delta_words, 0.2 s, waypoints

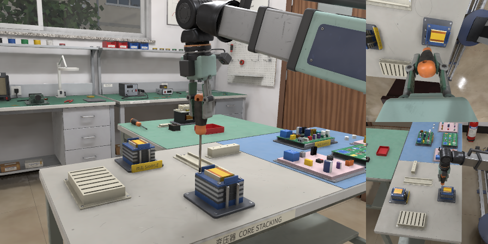R 46 112 730, 8 99 7, 66 0 -75, 32. Base. Camera 343, 0 19 98, 100 -2 0

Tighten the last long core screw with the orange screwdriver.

R right 1 up 4 near 1 tipnear 1 ccw 3 close 32 B500500500
